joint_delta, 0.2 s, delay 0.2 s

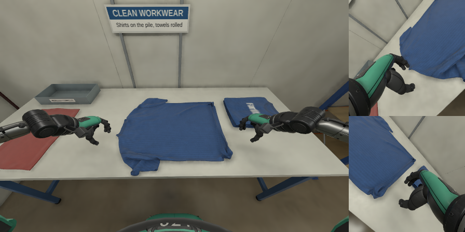R joints -2 85 -14 120 60 -43 25, 432 -328 963, 1 -1 -100, 97 25 1, 51, tips 15 14 124, 24 80 125, 6 80 125, -10 40 66, -21 39 59. L joints 38 91 -57 123 60 -37 29, 417 319 963, 1 0 -100, -96 28 -1, 52, tips 15 -13 124, 24 -81 126, 7 -81 125, -10 -40 66, -21 -39 59. Torso joints 348. Base. Head 0 43. Camera 99 -1 1408, 71 0 -71, 0 -100 0

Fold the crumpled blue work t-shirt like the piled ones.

R489488494513458497535495t500502500i500498500m500498500r500500499l500499500 L485501489515534533407512t500506500i500494500m500494500r500500500l500500500 B500500500 E499500
